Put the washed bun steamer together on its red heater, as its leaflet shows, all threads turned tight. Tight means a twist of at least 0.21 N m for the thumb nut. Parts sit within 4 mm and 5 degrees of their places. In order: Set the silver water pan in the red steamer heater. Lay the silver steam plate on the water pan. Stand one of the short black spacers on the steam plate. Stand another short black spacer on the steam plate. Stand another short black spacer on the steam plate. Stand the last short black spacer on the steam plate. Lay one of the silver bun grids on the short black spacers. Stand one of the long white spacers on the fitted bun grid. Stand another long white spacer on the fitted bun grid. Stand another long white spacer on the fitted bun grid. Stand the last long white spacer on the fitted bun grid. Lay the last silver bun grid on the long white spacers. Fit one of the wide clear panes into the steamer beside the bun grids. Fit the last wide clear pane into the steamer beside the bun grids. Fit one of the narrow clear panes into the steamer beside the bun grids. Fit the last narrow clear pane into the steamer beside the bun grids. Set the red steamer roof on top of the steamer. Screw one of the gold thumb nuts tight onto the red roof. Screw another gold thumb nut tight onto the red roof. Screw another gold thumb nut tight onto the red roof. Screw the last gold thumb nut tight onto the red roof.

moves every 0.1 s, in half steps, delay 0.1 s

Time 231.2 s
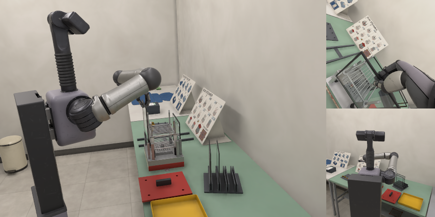C517 R466598589509600505593490534000t512534603i517544605m504543605r490541601e481549515

hold
R496498498
R496498498498502498500
Rt503535478m500490494
R498498500
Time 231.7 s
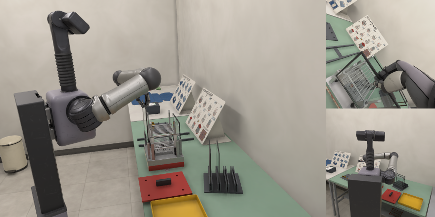C517 R466598589509599504594490533000t512534603i517544605m504543605r490541601e480549516

R498498500500500500500
hold
hold
R498498500500502500500
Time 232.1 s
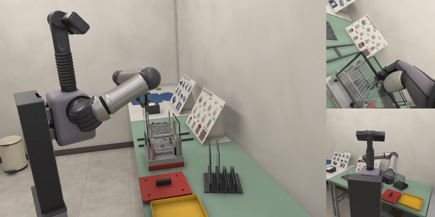C517 R466598589509599504594490533000t512534604i517544605m504543605r490541601e480549516

hold
R498506502
R498512500
R498518500
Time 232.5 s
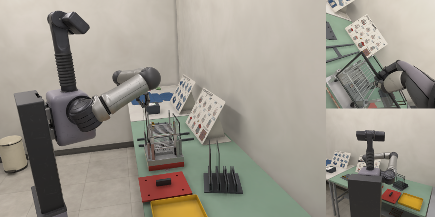C517 R466599589509599504594490532000t512534604i517544605m504543605r490541601e480549516

R498518500
hold
hold
hold
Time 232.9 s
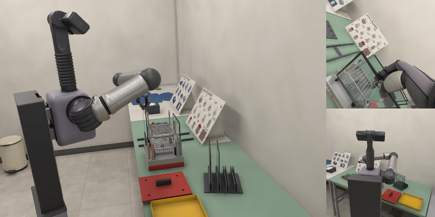C517 R466601589509599504594490532000t512534604i517544605m504543605r490541601e480550516

hold
R498508500
R498520500
R498536500
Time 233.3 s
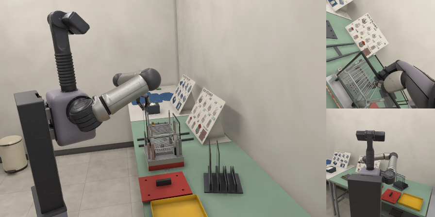C517 R466603589509599504594490532000t512534604i517544605m504543605r490541601e481551517

R498550500
R498564500e506532512
R498570500e506538514
R498568500t503535477m500489493r501495498
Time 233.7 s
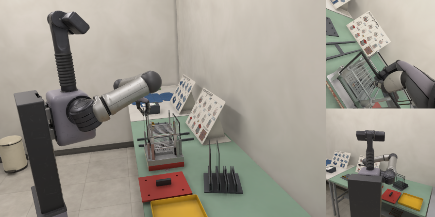C517 R466612589509599504594490532000t512534604i517544605m504543605r490541601e481555518

R498558500
R498546500
R498536498
R498522498
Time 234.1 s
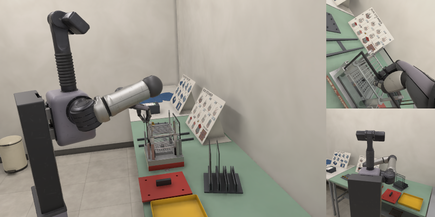C517 R466621589509599504594490532000t512534603i517544605m502542605r490541601e482559520

hold
R498502500
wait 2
Rt501520491i499486493m502494497r500497499
R498498500t500499500i500499500m500499500r500499500
Rt500499500i500501500m500501500r500502500
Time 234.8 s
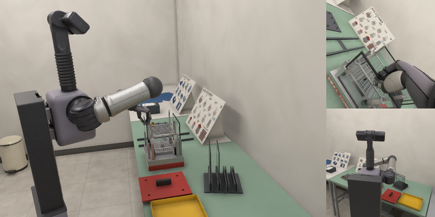C517 R466622589509599504594490532000t512532604i517545605m503543605r489541602e482559520

R498494500t500498500i500503500m499503500r500503500
R498472500t500498499i500504499m499504499r500505500
R504448496t500494500i500508500m499510500r500510500e502478484
R528428478500502500500t500494500m501508500e513470454
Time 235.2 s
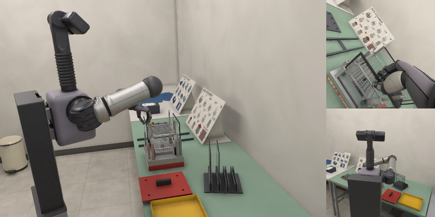C517 R466619589509599504594490532007t512529604i518549605m501548605r490546602e482558520

R557422455500506502500t500496501i500504501m501506501r500506500e523468424
R589430431500508504500r500504500e530474393
R609444416500510504500m501501500e530484377
R618470408498512504500e528498370
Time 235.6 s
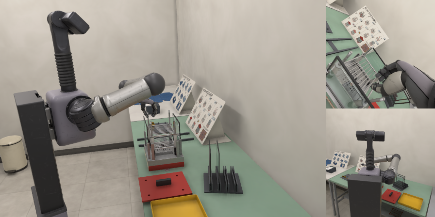C517 R478608580508600503595491529016t512525604i518554606m502554605r490554602e486553505

R622492406498512504500e520510374
R624510404498512504500e514522378
R624520406498512504500e506526386
R624526404498512504500e500532392
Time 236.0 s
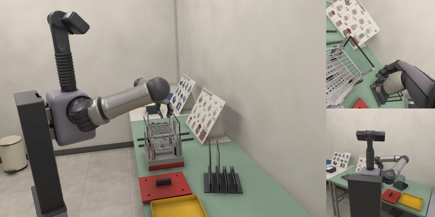C517 R498608565506600502597494522016t512525605i518553606m503554605r490554602e489556485

R622528406500512504500e494532400
R622530406500512504500e491532410
R622530406500512502500e487528420
R622530406498512502500e487528434
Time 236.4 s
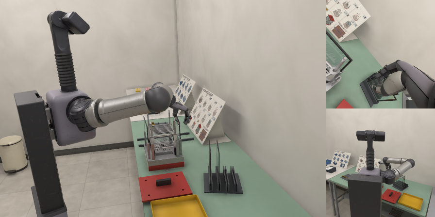C517 R518613550503600502599497516016t512525605i518553606m503554605r490554602e488561470

R624528406498512502500e487528444
R624528404498512504500
R622530406498512504500
R609536416500510502500
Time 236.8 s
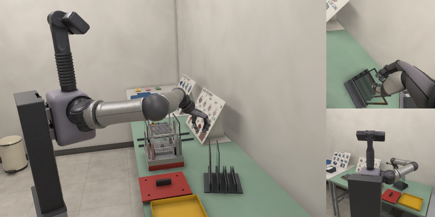C517 R538617535501600501600499510016t512525605i518553606m503554605r490554602e486565462

R589542431500508502500
R559550453
R532552473
R512540490
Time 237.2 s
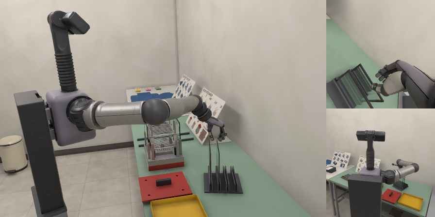C517 R550625526499600501600501506016t512525605i518553606m503554605r490554602e486567461

hold
hold
hold
hold
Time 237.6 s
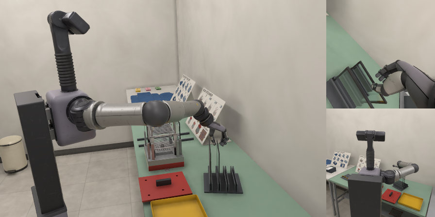C517 R551628526500600501600500506016t512525605i518553606m503554605r490554602e486568462

R498508502498502500500
R500520502
R500528502
R500530502e504516506
R498526500e502514502
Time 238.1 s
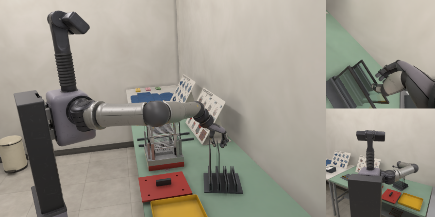C517 R551631526500600500600500505016t512525605i518553606m503554605r490554602e487569463

R498522500e502514502
R498514500
hold
hold
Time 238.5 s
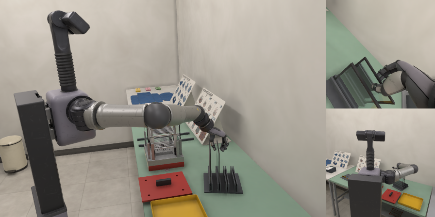C517 R551635526500600500600500505016t512525605i518553606m503554605r490554602e487571463

hold
hold
Rt500505500i500494500m500495500r500496500
hold
Rt500505500i500493500m500495500
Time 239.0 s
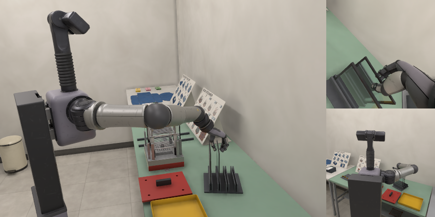C517 R551635526500600500600500505009t512528605i518550606m503551605r490552602e487571463

Rt500505500i500493500m500495500r500496500
Rt500505500i500494499m500495500r500496500
Rt500503500m500495500r500496500
Rm500499500r500494500
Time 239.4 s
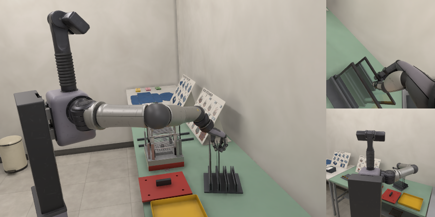C517 R551635526500600500600500505002t512531605i518545606m503545605r490547602e487571463

Rt502519492i499487495m501497497r500492500
Rt505533481i498479490m501493495
Rt507541471i497472484m501489493
R498482502t506539472r501493497
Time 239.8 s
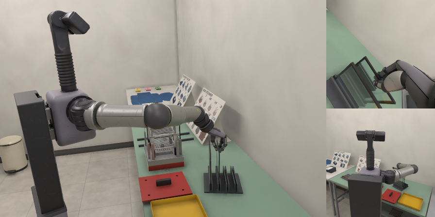C517 R551635526500600500600500505000t513534604i518545606m504544604r489542603e487571463

R496454502t506538473i497470483r502492496
R498412502
R496372500m502490495
R496348502500498500500e490454490
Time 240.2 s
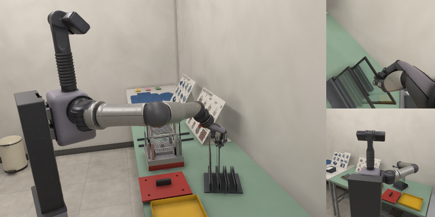C517 R551627526500600500600500505000t513534604i518545606m502543604r490540602e486569462

R494342502500494500500e490456492
R496344502500492500500t504538473i497470482m502492495r501496498e490458496
R496348502500490500500e492458502
R496348502500488500500
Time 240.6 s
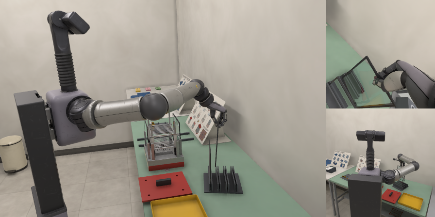C517 R551600526500600500600500509000t514534604i518545606m503542604r490539602e484560461

R496348502500488500500
R494348504500486500500
R492350506498486500500
R484354518500480500500e495452536
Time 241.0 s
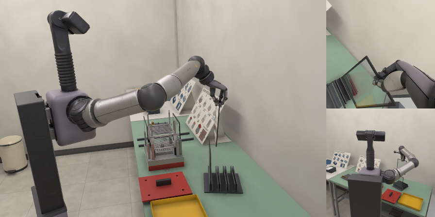C517 R551576526500600500599500516000t514534604i518545606m503542604r490539602e483552464

R471362536500472500500
R455382557500462500500
R439408579500454498500
R428438593500448498500
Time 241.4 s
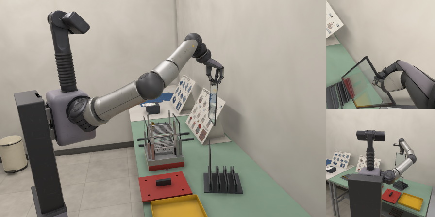C517 R545557534500600500594500534000t514534604i518545606m503542604r490539602e482545471

R420464605502446498500e503488536
R416482609502444500500
R414492611502444500500t503538474
R414496613502442500500
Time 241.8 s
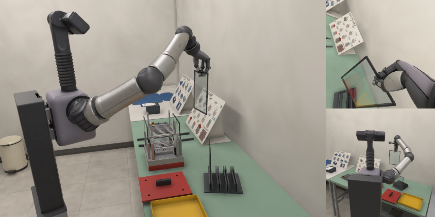C517 R533553550500600501580499560000t514534604i518545606m503542604r490539602e483543477

R414498613502442500500e507500550
R414498613502442500500e507502558
R414498611502444500500e505502564
R414500611502444500500e501502570
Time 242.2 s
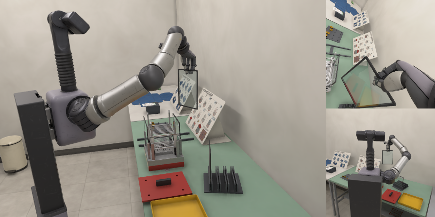C517 R520553568500600501557499582000t514534604i518545606m503542604r490539602e484543486

R414498613502444498500e497502576
R412498613502444498500e493502584
R412498613502444500500e488502592
R412498613502444500500e480504598
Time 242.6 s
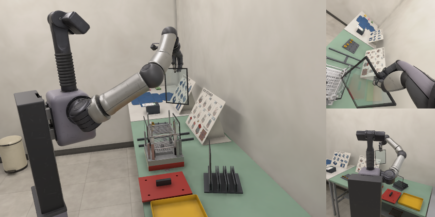C517 R506553586500600502529498596000t514534604i518545606m503542604r490539602e483543499

R414498613502442500500e470504607
R414502613502442500500e460508613
R414508611502442500500e450512617
R420528603502446500500t502538474m501492496r501495497
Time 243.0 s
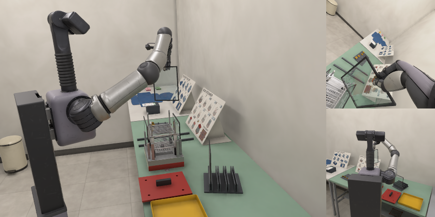C517 R493553604499600503497497600000t514534604i518545606m503542604r490539602e477544517

R429558589502450498500
R445592567502458498500
R467618541502470500500
R482630518502480500500e538572491
